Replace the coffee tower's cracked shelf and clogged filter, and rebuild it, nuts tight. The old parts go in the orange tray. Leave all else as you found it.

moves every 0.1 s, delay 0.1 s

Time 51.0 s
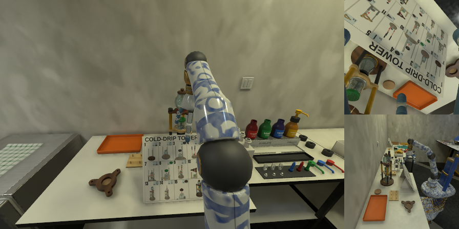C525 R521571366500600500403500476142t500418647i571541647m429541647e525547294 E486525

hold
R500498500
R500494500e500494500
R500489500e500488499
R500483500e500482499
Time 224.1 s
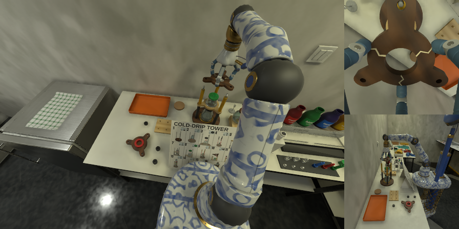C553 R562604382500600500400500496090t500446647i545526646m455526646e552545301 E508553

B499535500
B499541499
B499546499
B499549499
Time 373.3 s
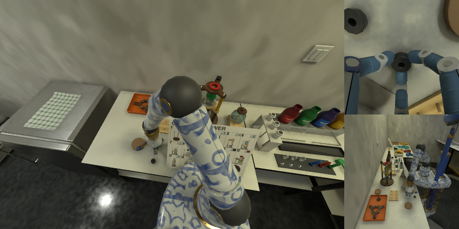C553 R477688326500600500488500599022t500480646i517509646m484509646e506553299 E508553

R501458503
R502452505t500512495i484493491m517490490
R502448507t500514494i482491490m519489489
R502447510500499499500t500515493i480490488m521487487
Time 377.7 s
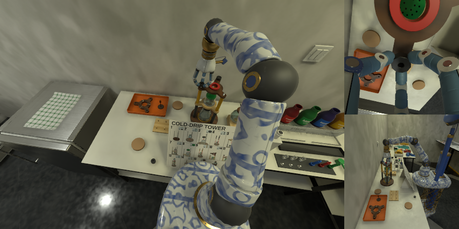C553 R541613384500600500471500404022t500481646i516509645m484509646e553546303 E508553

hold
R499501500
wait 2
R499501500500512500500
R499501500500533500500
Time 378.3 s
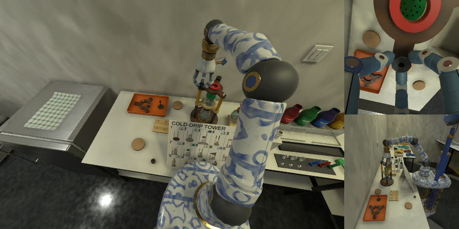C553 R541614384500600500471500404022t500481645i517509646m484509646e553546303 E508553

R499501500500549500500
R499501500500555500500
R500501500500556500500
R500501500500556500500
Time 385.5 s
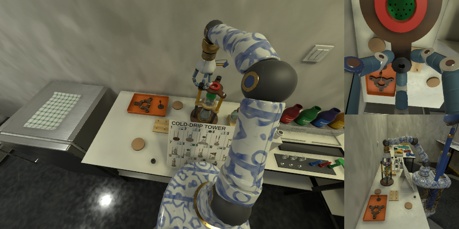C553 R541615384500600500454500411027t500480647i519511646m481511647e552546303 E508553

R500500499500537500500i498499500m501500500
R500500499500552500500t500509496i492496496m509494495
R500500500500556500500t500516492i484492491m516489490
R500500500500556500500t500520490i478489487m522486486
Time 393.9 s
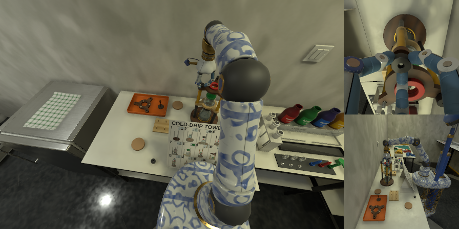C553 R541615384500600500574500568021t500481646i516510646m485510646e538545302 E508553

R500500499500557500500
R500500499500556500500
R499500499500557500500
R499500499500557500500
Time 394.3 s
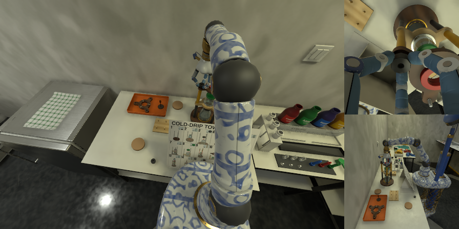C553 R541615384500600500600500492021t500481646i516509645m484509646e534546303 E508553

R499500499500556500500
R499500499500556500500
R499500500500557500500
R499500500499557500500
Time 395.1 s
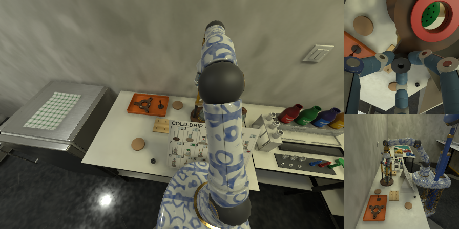C553 R541615384500600500508500400021t500481646i516509645m484509646e527547303 E508553

Rt500515492i482491490m518484487
Rt500507497i491496496m509491495
R500500501500498500500t500499500i500500501m500500501
R500500501500483500500i501500500m499500500
R499500500500462500500t500499500i501501500m499501500
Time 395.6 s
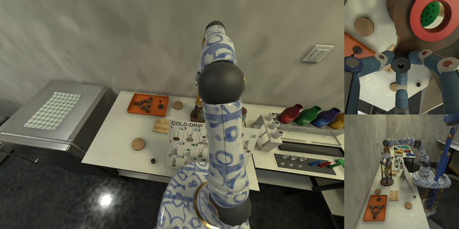C553 R541615384500600500508500400023t500480646i516510646m483510647e527547303 E508553

R500500500500448500500t500498500i501500499m499501499
R500500500500444500500t500497500i502500499m498502499
R500500500501444500500t500496499i503500499m497502499
R500500500501444500500t500498500m498501500
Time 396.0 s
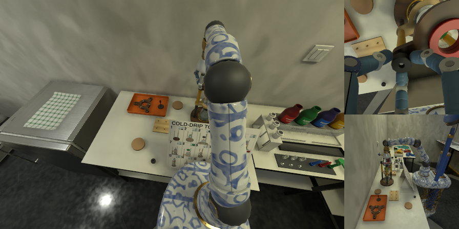C553 R541615384500600500567500426028t500477646i518511646m482511646e531547303 E508553

R500499500500444500500
R500499500500444500500m498501500
R500500500500444500500i501501501m498501500
R501500500501443500500t500499500i501501501
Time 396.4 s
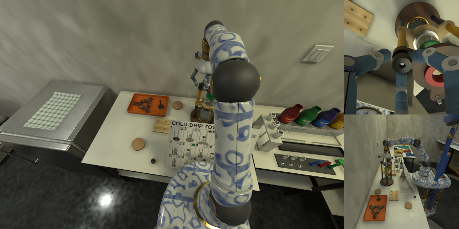C553 R541615384500600500600500498032t500475646i521512645m480512646e534546302 E508553

R500500500501443500500
R500500500500444500500i501500500
R500499500500444500500i501500500
R500499500500444500500
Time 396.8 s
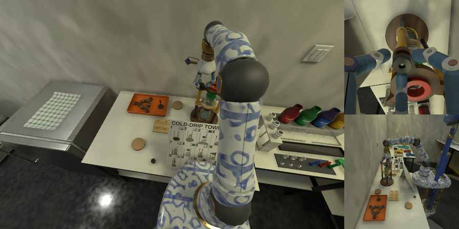C553 R541615384500600500569500572035t500474646i522513646m478513646e538545302 E508553

R501500499500444500500
R500500499500444500500
R500500500500444500500
R500499500500444499500
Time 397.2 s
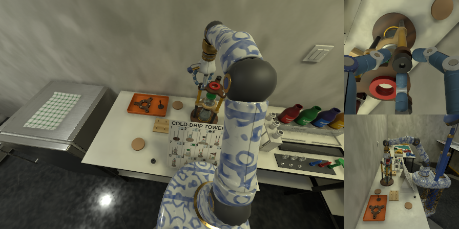C553 R541615384500600500505500600035t500474646i522513646m478513646e541545302 E508553

R500499500500444500500
R500500500500444500500
R501500500500444500500
R500500500500444500500
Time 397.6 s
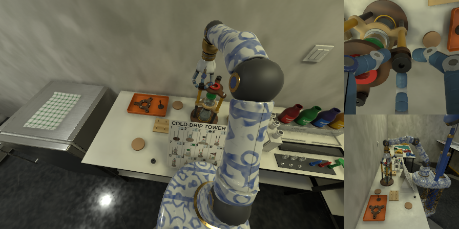C553 R541615384500600500423500564035t500474646i522513646m478513646e545545302 E508553

R500500500500444500500
R500500500500444500500
R500500500500443499500
R500500500500444499500
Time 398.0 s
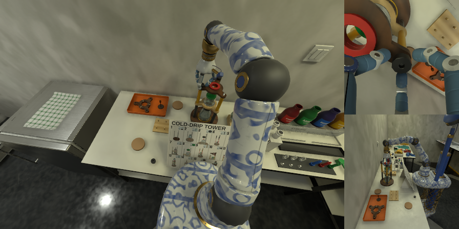C553 R541615384500600500400500498035t500474646i522513646m478513646e548545303 E508553

R500500500500444500500t500504500i496498500m504498500
R500499500500444501500
R500499500500458500500t500504500
R500500500500480500500t500504500i496498500m504498500
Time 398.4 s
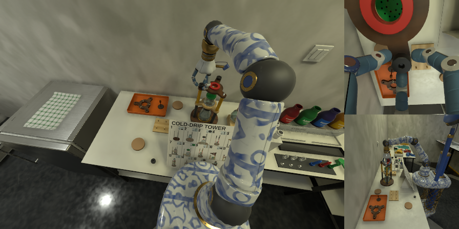C553 R541615384500600500433500426032t500476646i521512646m479512646e552546303 E508553

R500500500500509500500t500504500i496498500m504498500
R500500500500536500500t500504500i501500500m504498500
R500500500501552500500t500503499i495498498m504497498
R500500500501557500500t500509496i487493493m512491493
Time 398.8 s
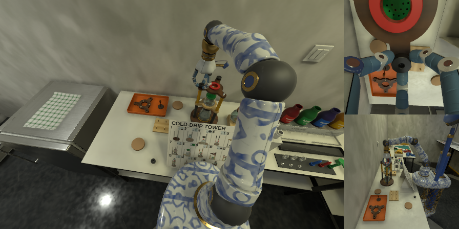C553 R541615384500600500437500423025t500480647i518510647m483511647e551546303 E508553

R501500499500557500500t500515492i479489488m518486488
R501500499499556500500t500516492i479489488m519486488
R500499500500557500500m518486488
R500499500500557500500i481489489
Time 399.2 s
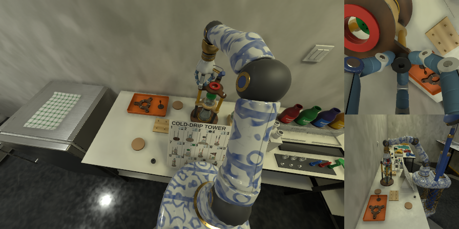C553 R541615384500600500401500484022t500481646i516510646m485511646e548545302 E508553

R500499499500557501500m518485488
R501499500500556501500
R501499499500556500500
R500499499500556500500
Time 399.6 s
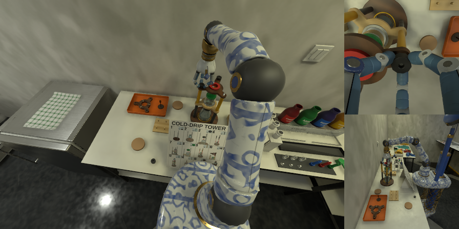C553 R541615384500600500421500561021t500481646i516510645m485511646e545545302 E508553

R500499499500556500500
R500499499500556500500
R500500499500557500500
R500500499500557501500
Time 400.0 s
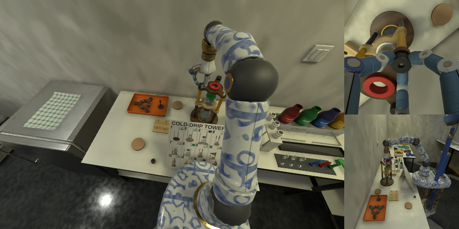C553 R541615384500600500501500600021t500481646i516510646m485511646e541545302 E508553

R500499499500557501500e489501500
R500500499499556500500
R500500499499557500500
R500500499500556500500i482488489m517484488
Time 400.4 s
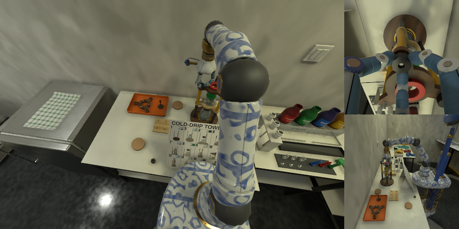C553 R541615384500600500574500567021t500481646i516510646m485511646e537545302 E508553

R500500499500556500500
R500500499500557500500
R499500499500556500500
R499500500500556500500
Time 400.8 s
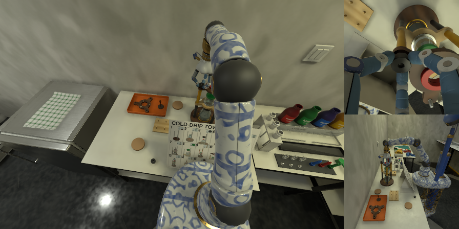C553 R541615384500600500600500491021t500481646i516509645m485510646e534546302 E508553

R499500500499556500500
R499500500499556500500
R500500500500557500500
R500500500500556500500
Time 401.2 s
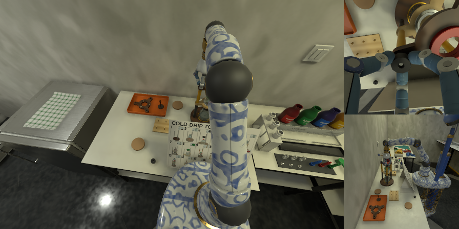C553 R541615384500600500561500421021t500481646i516509645m485510646e530547303 E508553

R500500500500542500500
R500500500499520500500
Rt500516492i482489490m516484488
Rt500514493i485491492m513485490
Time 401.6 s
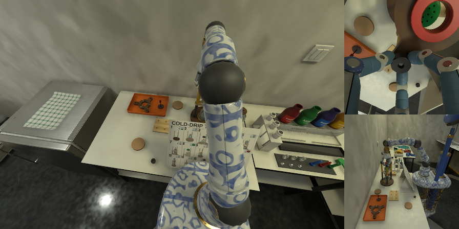C553 R541615384500600500507500400021t500481646i516509645m485510646e527547303 E508553

Rt500511495i489493495m511489493
Rt500505498i495497498m505494497
R500500501500498500500t500501500i500499500m501500500
R500500501500484500500t500499500i501500500m500501500
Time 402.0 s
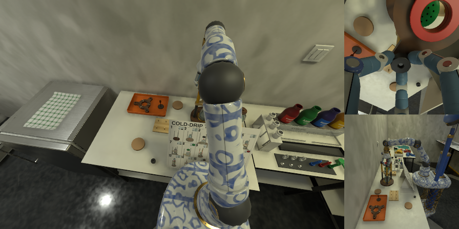C553 R541615384500600500507500400022t500480646i516509646m484509646e527547303 E508553

R499500500501463500500t500499500i501500500m499501500
R499500500501449500500t500498499i502500499m499501499
R500500500500444500500t500497499i503500499m498502499
R500500500500444500500t500497500i503500499m497502500
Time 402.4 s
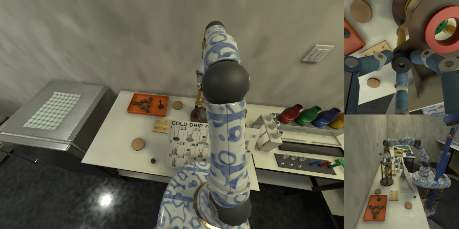C553 R541615384500600500550500413027t500478646i518512646m483511646e530547303 E508553

R500500500501444500500t500498500m498501500
R500499500501443500500m498501500
R500499500500443500500i501501501m498501501
R501500500500444500500t500499501i501501501
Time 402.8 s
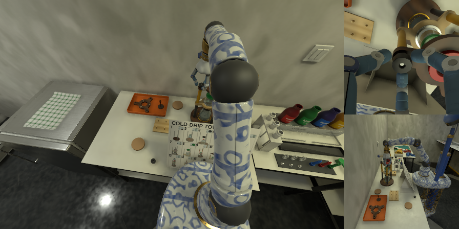C553 R541615384500600500598500478032t500475646i521512645m480512646e533546302 E508553

R501500500500444500500i501501501m498500501
R500500500500444500500
R500500500500444500500
R500499500500444500500i501500500
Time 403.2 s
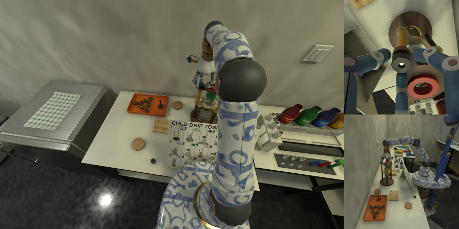C553 R541615384500600500588500547035t500474647i522513646m478513647e537545302 E508553

R500499499500444500500
R500500500500444500500
R500500500500444500500
R500500500500444500500
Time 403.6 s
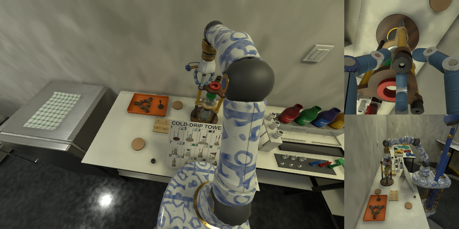C553 R541615384500600500515500599035t500474647i522513646m478513647e540545302 E508553

R500499499500443500500
R500499500500443500500
R500500500500444500500
R500500500500444500500
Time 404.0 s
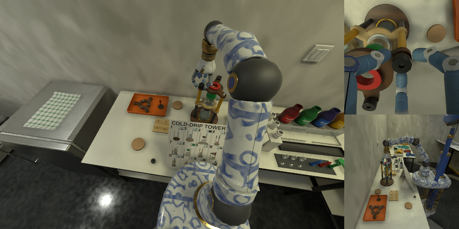C553 R541615384500600500438500578035t500474647i523513646m478513647e544545302 E508553

R500500500500444500500
R500500500500444500500
R500500500500444500500
R500500500500443500500
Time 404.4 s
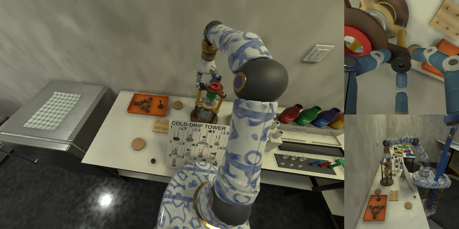C553 R541615384500600500400500509035t500474647i523513646m478513647e547545302 E508553

R501500500500443500500t500501500m501500500
R500500500500444500500t500506500i496498500m505497500
R500499500500444500500
R500499500501458500500t500506500i496498500m505497500
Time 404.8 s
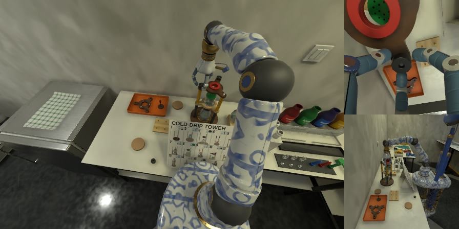C553 R541615384500600500419500441035t500475647i523513646m478513647e551546303 E508553

R500500500501480500500t500506500i496498500m505497500
R500500499500510500500t500501499i496498500m500500499
R500500499500537500500t500508496i492495496m510495495
R500500499500552500500t500520489i478487486m524486484
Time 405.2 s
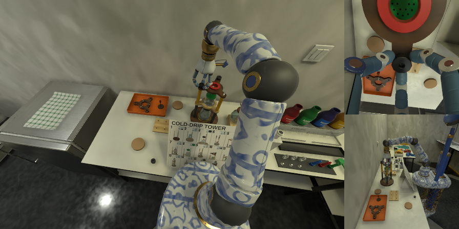C553 R541615384500600500450500414025t500480648i518510647m482510648e552546303 E508553

R500500500500556500500t500530482i467481474m535479472
R500499500500557500500t500532479i465480471m536478469
R500499499500557500500m535477470
R500499499500557501500t500531480
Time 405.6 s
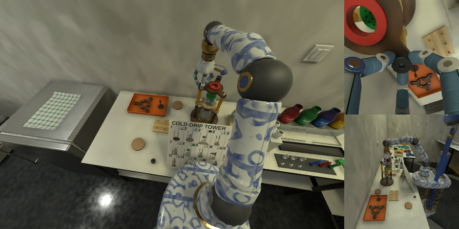C553 R541615384500600500403500474020t500482646i516509645m485511646e549545302 E508553

R500498499500557501500m534476470
R500498499500557500500
R500499499500558500500
R500499499500558500500
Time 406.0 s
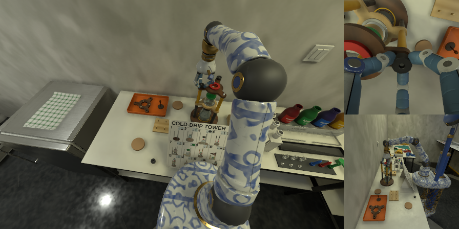C553 R541615384500600500416500554020t500482646i516510645m485511646e545545302 E508553

R500499499500557501500
R500499499500557501500m533475471
R500499499500557500500e488500501
R500499500500543500500
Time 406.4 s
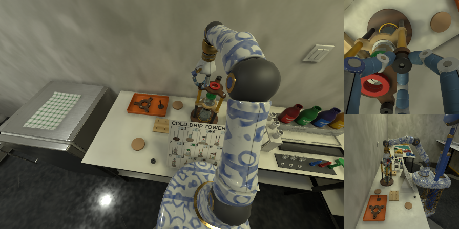C553 R541616384500600500484500599020t500482646i516510645m485511646e542545302 E508553

R500499500500521500500
Rt500528483i469481476m531477474
Rt500523488i475484483m524479482
Ri476485483
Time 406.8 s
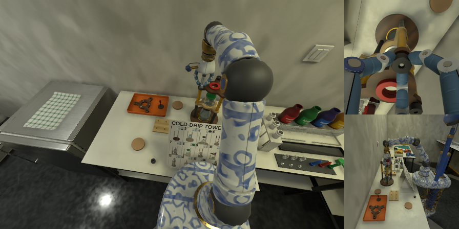C553 R541616384500600500523500597020t500482646i516510645m485510646e540545302 E508553

R500499499500506500500
R500499499500516500500
R500499500500522500500
R500499500500524500500t500526485i473482480m528478478
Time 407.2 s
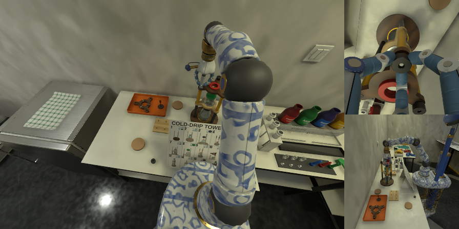C553 R541615384500600500533500594021t500482646i516510645m484509646e539545302 E508553

R500499499500525500500t500528484i471482478m529477476
R500499499500525501500
R500499499500525501500
R500499499500525500500t500530481i468480474m532476472
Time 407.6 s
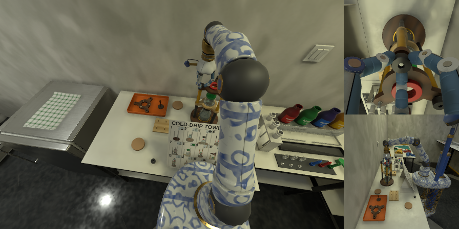C553 R541615384500600500564500577021t500482646i516510645m484509646e538545302 E508553

R500499500500525499500t500532480i467479472m533475470
R500499500500525500500t500532479
R499499499501524500500t500529482i470481476m530476474
R499499499501524500500t500524487i476485483m524479481
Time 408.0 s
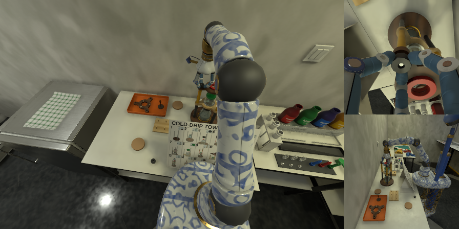C553 R541615384500600499587500549020t500482646i516509645m484509646e536546303 E508553

R500499500500525500500t500525486i475484482m525478480
R500499500500525500500t500528483i471482478m528476476
R500499500500525500500t500531480i468481474m531475472
R500499500500525500500t500532479i467480472m533474470
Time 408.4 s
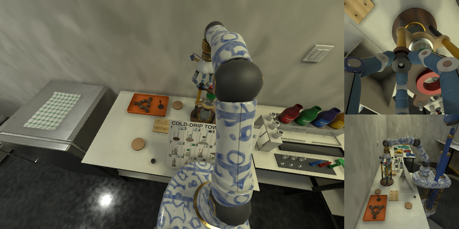C553 R541615384500600500599500515021t500482646i516509645m484510646e535546302 E508553

R499499500500525500500m532474470
R499499500500525500500i467480473
R500499500500525500500
R500499500500525500500
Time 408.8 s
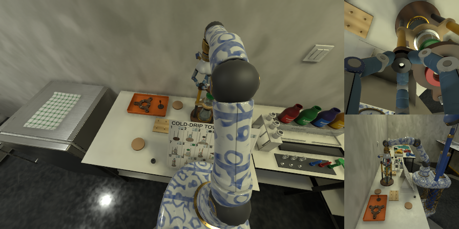C553 R541616384500600500598500479020t500482646i517508645m486510646e533546303 E508553

R500499500500521500500
R500499500500514500500
R500499501500510500500i466482473m530472471
R500499501500509500500
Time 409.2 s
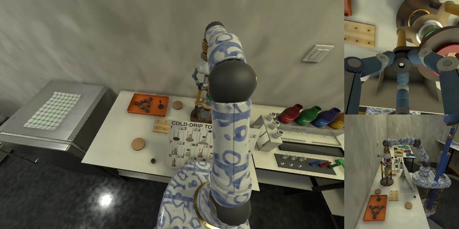C553 R541615384500600500588500453020t500482646i517508645m486511646e532546303 E508553

R500499501500509499500
R500499500500508499500i466483473m530471470
R500499501500508500500
R500500500500499500500m529470470
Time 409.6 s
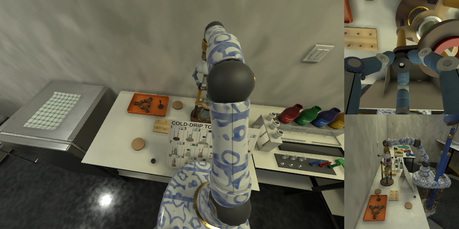C553 R541615384500600500581500442020t500482646i517507645m486511646e531546303 E508553

hold
hold
R500500501500500500500i465485474m528469471
hold
